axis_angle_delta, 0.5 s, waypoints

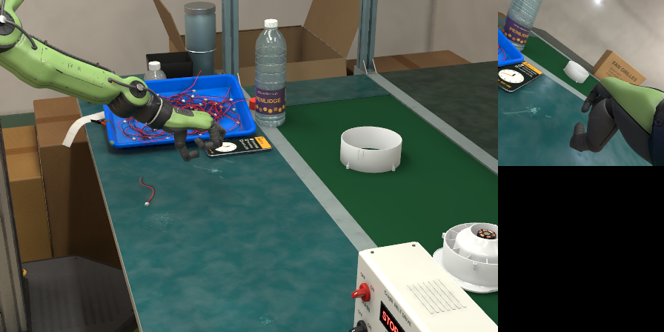R 368 -402 80, 30 0 -95, 95 -1 30, 12, tips 18 27 106, 18 66 107, 6 44 74, -10 41 66. Camera 25 -1896 781, 25 87 -43, 96 -28 0

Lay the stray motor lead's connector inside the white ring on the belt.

position: -10.5 -2.7 -3.1; rotation: 0.08 0.89 -0.45 18.8; gripper: 0.9; thumb: -0.1 0.2 0.0; index: 0.0 -0.2 0.0; middle: 0.0 0.0 0.0; ring: 0.1 0.0 -0.1
